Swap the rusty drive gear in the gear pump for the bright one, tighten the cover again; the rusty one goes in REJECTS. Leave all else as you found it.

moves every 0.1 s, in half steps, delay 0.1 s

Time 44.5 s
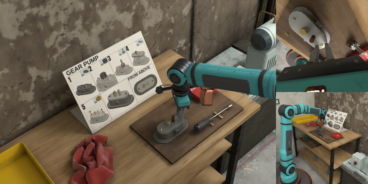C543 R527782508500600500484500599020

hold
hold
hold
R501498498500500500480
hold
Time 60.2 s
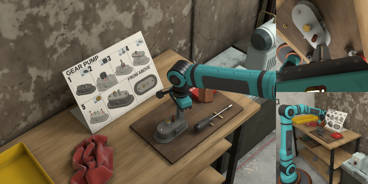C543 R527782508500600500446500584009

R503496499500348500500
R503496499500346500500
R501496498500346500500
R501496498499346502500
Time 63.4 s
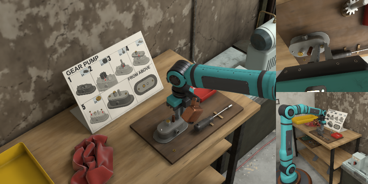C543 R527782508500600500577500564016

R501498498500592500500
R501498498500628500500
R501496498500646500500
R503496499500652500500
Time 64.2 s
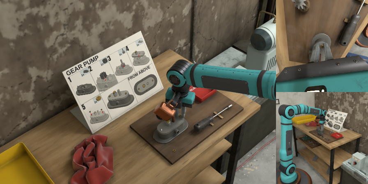C543 R527782508501600500583499444016

R501498498502654501500
R501498498502654501500
R503496499502652501500
R503496499502652501500
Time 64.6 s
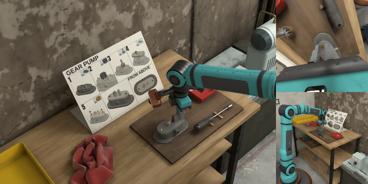C543 R527782508501600500514500401016

R503498499500652500500
R501498498500654500500
R500498500500654500500
R500498500502654501500
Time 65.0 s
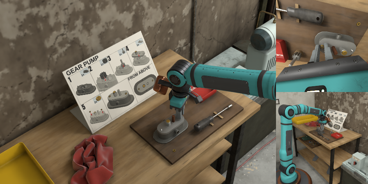C543 R527782508500600499436500423016

R501498498502654501500
R501498498503654499500
R501496498501654498500
R501496498500654500500
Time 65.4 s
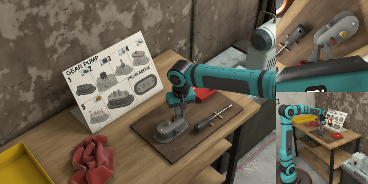C543 R527782508500600500400500495016

R503498499500654500500
R503498499500654500500
R503498499500654500500
R500498500500650500500
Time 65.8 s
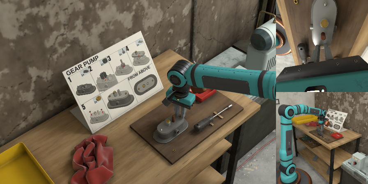C543 R527782508500600500429500571016

R501498498500616500500
R501498498498570499500
R501498498498530499500
hold
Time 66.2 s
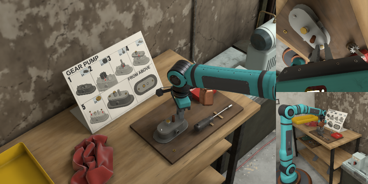C543 R527782508500600500482500598016

hold
hold
R503496499500500500484
hold
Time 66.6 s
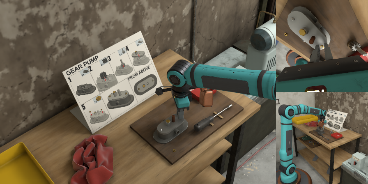C543 R527782508500600500484500599014

hold
hold
R503498499502482501500
R503498499502440501500
R503498499500396500500
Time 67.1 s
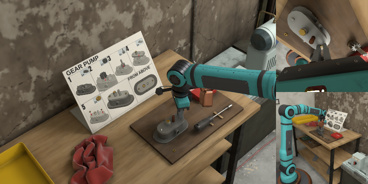C543 R527782508500600500480500598009

R503498499500364500500
R502498501500350500500
R502498501500346500500
R502498501500346500500
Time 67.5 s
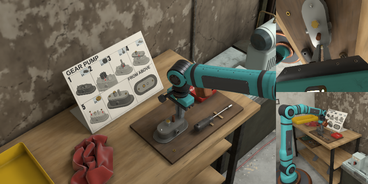C543 R527782508500600499422500562009

R502496501502348501500
R501496498502348501500
R501496498501346503500
R501496498499346502500
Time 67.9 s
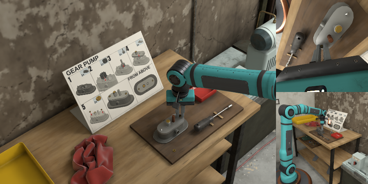C543 R527782508501600500401501485009

R502496501499346502500
R502498501499346502500
R502498501499346502500
R500498500499346502500
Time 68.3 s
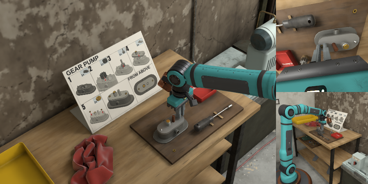C543 R527782508500600500445500416009

R501496498500346500500
R501496498500348500500
R501496498500346500500
R501498498499346502500
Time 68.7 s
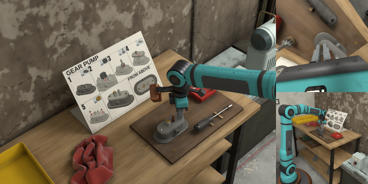C543 R527782508501600500525500403009

R501498498497346501500
R501498498497346501500
R503498499498348499500
R503496499500346500500
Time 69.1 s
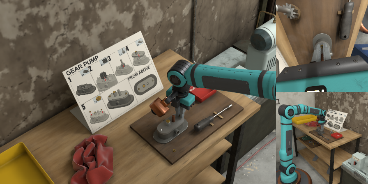C543 R527782508500600500588500453009

R503496499500346500500
R503496499500346500500
R501496498501358498500
R501496498501398498500
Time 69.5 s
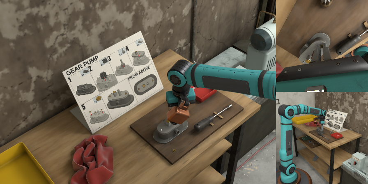C543 R527782508499600500594501533009

R501498498501442498500
hold
hold
hold
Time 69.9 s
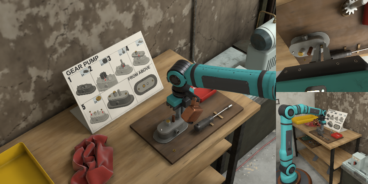C543 R527782508500600500577500564009

R503498499500500500515
R503498499500500500507
hold
R501496498500530500500
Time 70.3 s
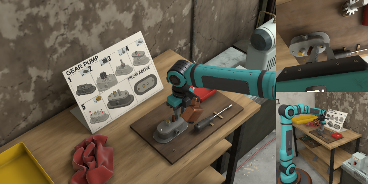C543 R527782508500600500577500564017

R501496498500574500500
R501496498500616500500
R502498501500640500500
R502498501500650500500
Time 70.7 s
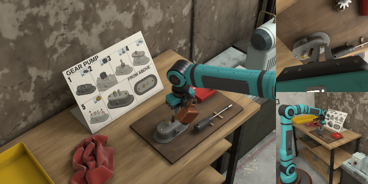C543 R527782508501600500595499530016

R503498499502654501500
R501498498502654501500
R501498498502654501500
R501498498501654503500
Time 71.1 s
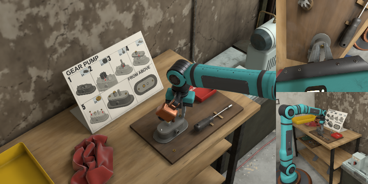C543 R527782508501600500587499451016

R503498499501654503500
R503498499502654501500
R503496499500654500500
R501498498500654500500
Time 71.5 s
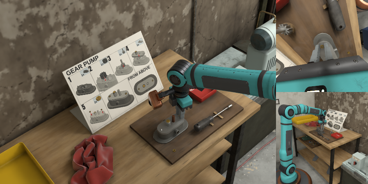C543 R527782508500600500522500402016

R501498498500654500500
R501498498502654501500
R501496498502652501500
R501496498502652501500
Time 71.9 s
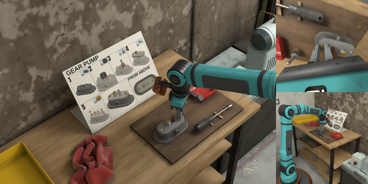C543 R527782508500600500443500418016

R501496498500652500500
R501498498500654500500
R502498501500654500500
R502498501501654498500
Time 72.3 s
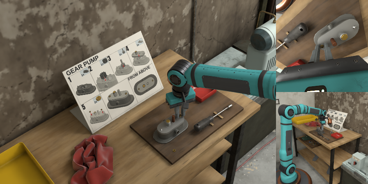C543 R527782508500600500401500487016

R503498499501654498500
R501498498500654500500
R501498498500654500500
R501498498500654500500
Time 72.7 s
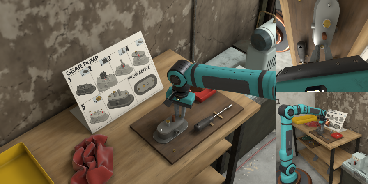C543 R527782508500600500423500564016

R501498498498632499500
R501498498500590500500
hold
R502496501500516500500
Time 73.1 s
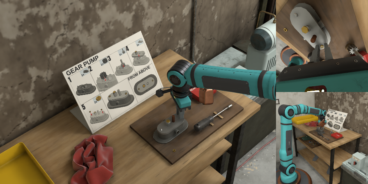C543 R527782508500600500480500598016

hold
hold
R501498498500498500484
hold
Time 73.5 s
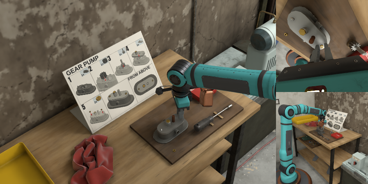C543 R527782508500600500484500599016

hold
R501498498500500500500
R501498498500496500500
R501498498500458500500
